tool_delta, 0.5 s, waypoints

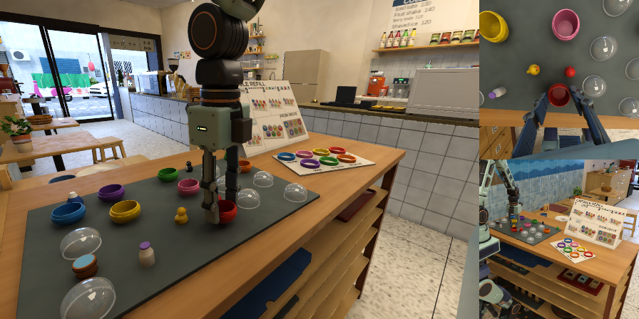R -31 221 357, 0 100 0, 51 0 86, 51. Base. Camera 272, 0 35 94, 100 -1 0

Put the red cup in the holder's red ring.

R483572450499500518497 B500500500
